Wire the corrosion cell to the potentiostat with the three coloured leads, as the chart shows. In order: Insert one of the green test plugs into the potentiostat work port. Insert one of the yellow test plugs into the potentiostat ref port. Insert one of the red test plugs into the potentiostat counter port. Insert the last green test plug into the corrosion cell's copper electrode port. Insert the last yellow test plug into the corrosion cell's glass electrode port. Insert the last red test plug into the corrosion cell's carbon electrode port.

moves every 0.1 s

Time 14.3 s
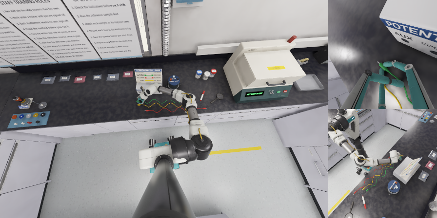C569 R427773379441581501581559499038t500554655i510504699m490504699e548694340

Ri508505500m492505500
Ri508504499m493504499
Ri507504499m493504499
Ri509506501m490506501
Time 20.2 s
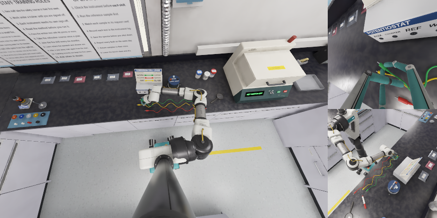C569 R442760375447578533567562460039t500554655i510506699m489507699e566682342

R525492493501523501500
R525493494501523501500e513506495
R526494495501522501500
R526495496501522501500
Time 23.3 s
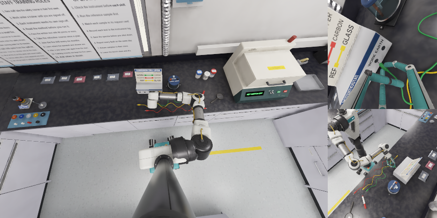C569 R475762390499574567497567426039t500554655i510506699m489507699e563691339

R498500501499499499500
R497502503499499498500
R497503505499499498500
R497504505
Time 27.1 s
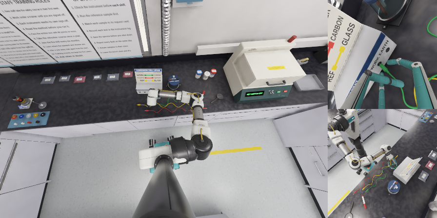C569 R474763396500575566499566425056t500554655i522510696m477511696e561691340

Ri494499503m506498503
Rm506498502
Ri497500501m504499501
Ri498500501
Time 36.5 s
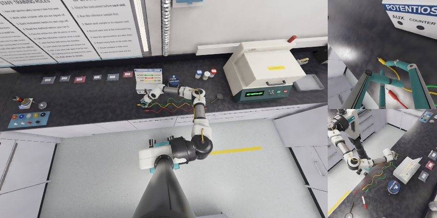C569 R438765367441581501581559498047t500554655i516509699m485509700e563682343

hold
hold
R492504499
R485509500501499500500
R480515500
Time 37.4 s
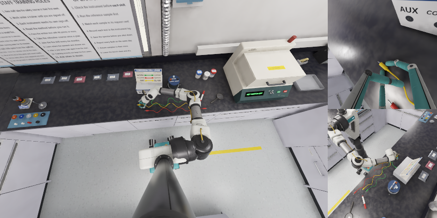C569 R432773367442581500581558500046t500554655i515508699m485508699e555687342

R499503499
Ri500502501m500503501
Ri501504502m500505502
Ri501505503m500507502
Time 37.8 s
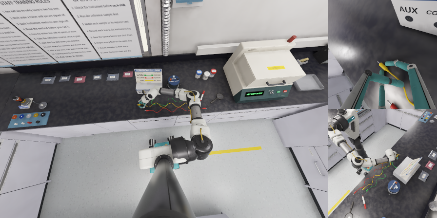C569 R431773368441581500581559500046t500554655i515508699m484507699e555688342

Ri491498501m511499500
R499503498500500500500i484493494m517494494
Ri486495494m514495495
R499502498i490500496m508500497
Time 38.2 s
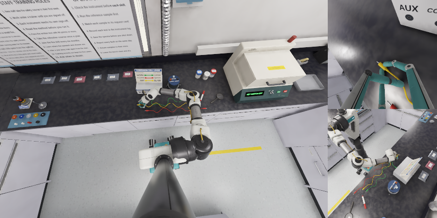C569 R431773367441581500581559500037t500554655i510503698m490504698e555688342

Ri491503497m507503498
Ri491503498
hold
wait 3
R500498499
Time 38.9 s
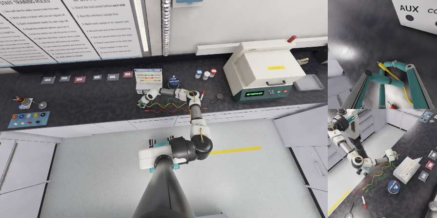C569 R431773368441581500581559500038t500554655i510505698m490505698e555688342

R500496499500501500500
R502491498500506500500
R503486498501511501500
R507482498501517501500e512473508
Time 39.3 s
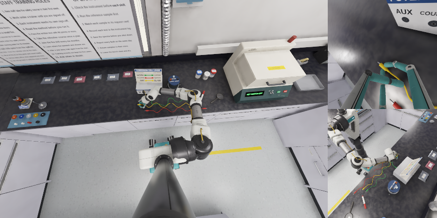C569 R432770367441581506580559493040t500554655i510507699m489508698e557685343

R511481498501521501500
R515482499501523501500
R516484500501524501500
R518486502501524501500
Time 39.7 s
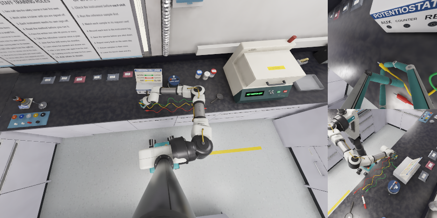C569 R438765369444579523575561473040t500554655i510507699m489508698e561676345

R519488503501525501500
R519490505501525501500
R519492505501525501500
R519493506501525501500
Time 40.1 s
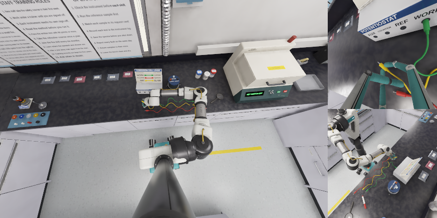C569 R445761372451578539562562453040t500554655i510507699m489508698e565678344

R519494508501525501500
R518496509501524502500e501509497
R517497510502524501500
R516499511502524501500
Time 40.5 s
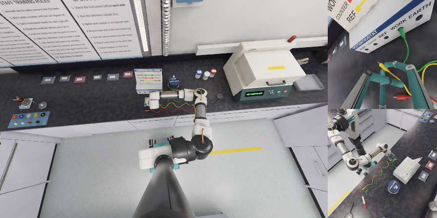C569 R453760376464577553545564438040t500554655i510507699m489508698e566681343

R515499512501524501500
R514500515501524501500
R512502516501524501500
R508502517502525501500
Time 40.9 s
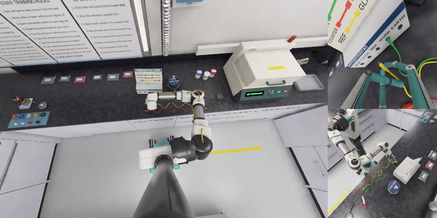C569 R459761383479576562524565428040t500554655i510507699m489508698e562686342

R505503517502524501500
R501503516502524501500e472508500
R500503513501522501500e470501502
R499502509501516501500e476496503
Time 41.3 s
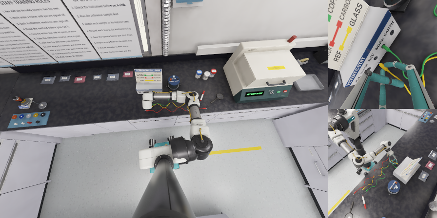C569 R461762389496575566502567425040t500554655i510507699m489508698e552689342

R499501505501510500500e485494503
R499499503e493494503
hold
hold
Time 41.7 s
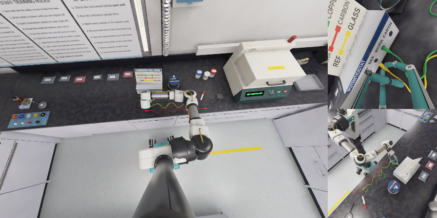C569 R461762390500574567498567426040t500554655i510507699m489508698e548687343

hold
R499500501500501501500
R499501504500502502500
R499503506
R498503507
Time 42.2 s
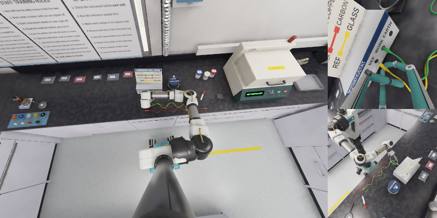C569 R461763392500574567495567426040t500554655i510507699m489508698e548687343

R497503506
R497502505
R498501504
R499499504
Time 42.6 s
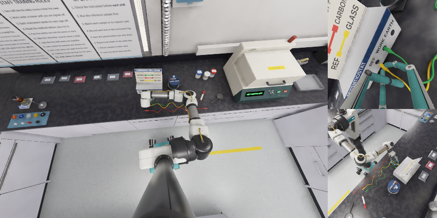C569 R461764394500574567495567426040t500554655i510507699m489508698e547688343

R500499503
hold
hold
hold
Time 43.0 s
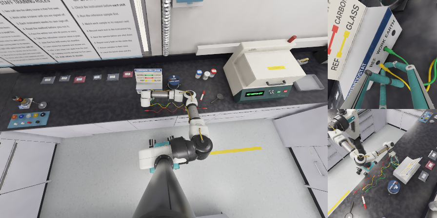C569 R461764395500574567495567426041t500554655i510508699m489509698e548688343

Ri479485489m523483489
Ri478484489
Ri478488490m522487490
R499498502501500501500i479497492m519495492
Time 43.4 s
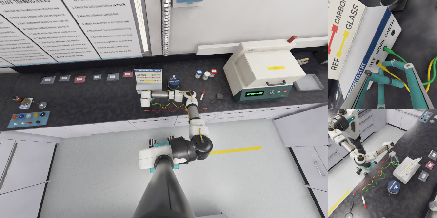C569 R461764394500574567495567426036t500554655i510499697m491501697e548688343

hold
hold
hold
R500499501
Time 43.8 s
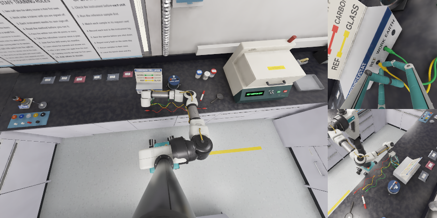C569 R460764395499574567495567426036t500554655i509500697m490502697e548688343

hold
hold
R500498502
R500498504
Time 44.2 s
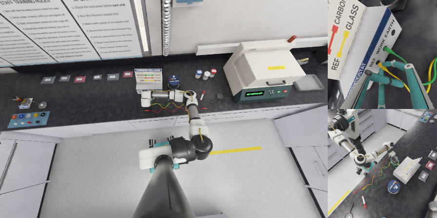C569 R461764395499574567495567426036t500554655i509500697m490502697e548688343

R500497505
R500497505
hold
hold
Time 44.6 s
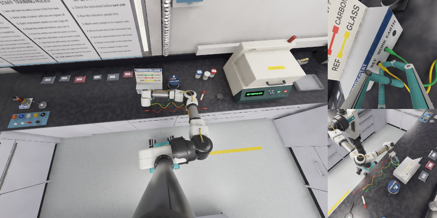C569 R461764396499574567495567426036t500554655i509501697m490503697e548687343

hold
Ri512507500m490506500
Ri513507498m486508499
Ri513507498m485508499
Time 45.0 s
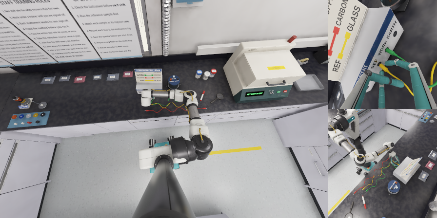C569 R461763396499574567495567426051t500554655i519507695m480509696e548687343

R499499499i505504501m495503501
Ri497501503m505499502
Ri494500504m508498503
Rm506498502
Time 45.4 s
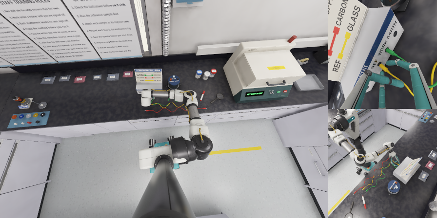C569 R461763396499574567495567426050t500554655i517509699m482510699e548687343

Rm503499501
hold
Ri499500500m501500500
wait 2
R499499494500499498500
R498500489500498497500
